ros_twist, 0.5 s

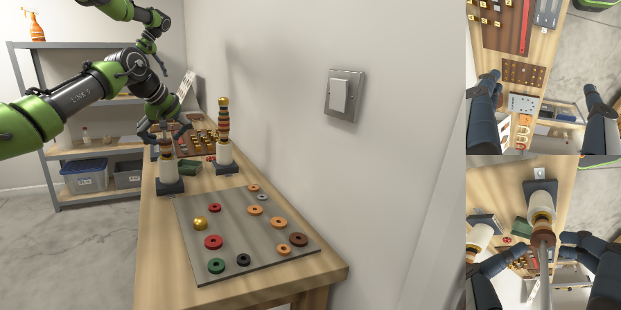R 490 126 152, 3 41 -91, -100 9 0, 44, tips 0 -32 129, 12 30 131, -12 29 130. L 533 707 297, 0 0 -100, -100 0 0, 126, tips 0 75 145, 12 -74 147, -12 -74 147. Base. Camera 385 -601 383, 37 86 -36, 92 -40 0

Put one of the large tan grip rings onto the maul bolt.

right_twist: {linear: {x: -0.004, y: -0.060, z: 0.023}, angular: {x: 0.00, y: 0.00, z: 0.00}}
right_gripper: {position: 0.044}
right_thumb: {thumb_x: 0.000, thumb_y: 0.000, thumb_z: 0.000}
right_index: {index_x: 0.000, index_y: 0.000, index_z: 0.000}
right_middle: {middle_x: 0.000, middle_y: 0.000, middle_z: 0.000}
left_twist: {linear: {x: 0.001, y: 0.001, z: 0.000}, angular: {x: 0.00, y: 0.00, z: 0.00}}
left_gripper: {position: 0.126}
left_thumb: {thumb_x: 0.000, thumb_y: 0.000, thumb_z: 0.000}
left_index: {index_x: 0.000, index_y: 0.000, index_z: 0.000}
left_middle: {middle_x: 0.000, middle_y: 0.000, middle_z: 0.000}
cmd_vel: {linear: {x: 0.000, y: 0.000}, angular: {z: 0.000}}
